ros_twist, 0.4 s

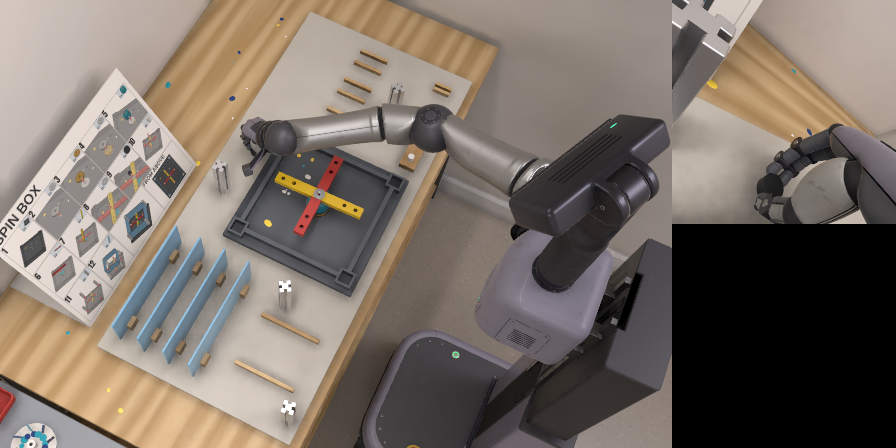R 681 -175 42, -1 0 -100, 86 -51 0, 15, tips 13 23 104, 20 51 105, 5 51 105, -8 34 52. Base. Camera 227 587 1608, 13 -40 -91, -90 -43 6

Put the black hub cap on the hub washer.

twist: {linear: {x: -0.152, y: 0.047, z: 0.136}, angular: {x: 0.00, y: -0.01, z: 0.21}}
gripper: {position: 0.000}
thumb: {thumb_x: 0.004, thumb_y: 0.013, thumb_z: -0.005}
index: {index_x: 0.000, index_y: -0.004, index_z: 0.000}
middle: {middle_x: -0.002, middle_y: -0.006, middle_z: -0.003}
ring: {ring_x: 0.000, ring_y: 0.000, ring_z: -0.007}
cmd_vel: {linear: {x: 0.000, y: 0.000}, angular: {z: 0.000}}
